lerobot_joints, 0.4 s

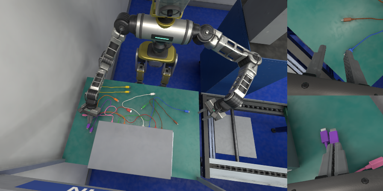R joints 14 25 0 88 17 -59 11, 563 -390 46, 68 -13 -72, -19 -98 0, 2. L joints 60 73 -59 106 91 -77 -25, 444 314 191, 19 -28 -94, -82 -57 0, 34. Torso joints 455. Base. Camera 667 -42 971, -35 -1 -94, -14 99 4
{"right_j1.pos": 14.4, "right_j2.pos": 25.1, "right_j3.pos": 0.1, "right_j4.pos": 87.6, "right_j5.pos": 17.0, "right_j6.pos": -59.0, "right_j7.pos": 11.3, "right_grip.pos": 2, "left_j1.pos": 60.0, "left_j2.pos": 72.7, "left_j3.pos": -58.6, "left_j4.pos": 105.9, "left_j5.pos": 91.0, "left_j6.pos": -76.7, "left_j7.pos": -25.3, "left_grip.pos": 31, "t1.pos": 455.2, "forward.pos": 0.0, "left.pos": 0.0, "turn_left.pos": 0.0}

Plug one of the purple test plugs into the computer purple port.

{"right_j1.pos": 13.1, "right_j2.pos": 22.1, "right_j3.pos": 2.2, "right_j4.pos": 84.9, "right_j5.pos": 7.9, "right_j6.pos": -57.1, "right_j7.pos": 19.0, "right_grip.pos": 0, "left_j1.pos": 60.0, "left_j2.pos": 72.6, "left_j3.pos": -58.5, "left_j4.pos": 105.9, "left_j5.pos": 91.0, "left_j6.pos": -76.7, "left_j7.pos": -25.3, "left_grip.pos": 31, "t1.pos": 455.2, "forward.pos": 0.1, "left.pos": 0.0, "turn_left.pos": 0.0}
